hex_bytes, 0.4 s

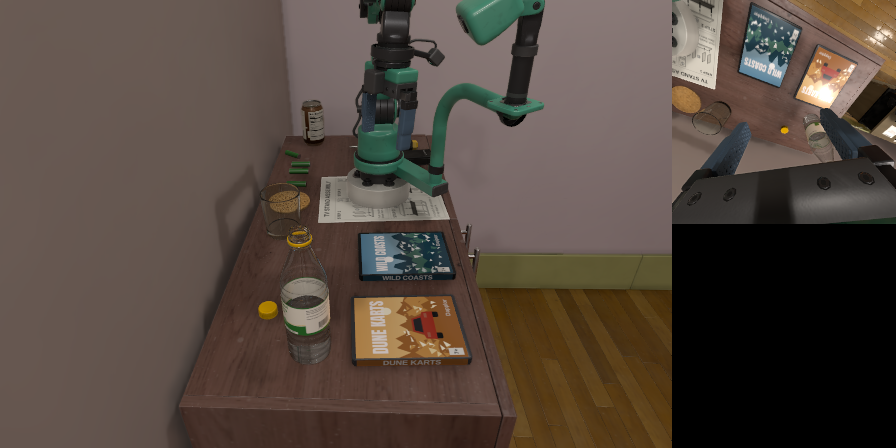R 62 252 643, -7 100 -4, 51 0 -86, 76. Camera 527, -2 54 84, 100 4 0

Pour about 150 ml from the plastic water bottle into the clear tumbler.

69C8F7A1C7E84B57D7000
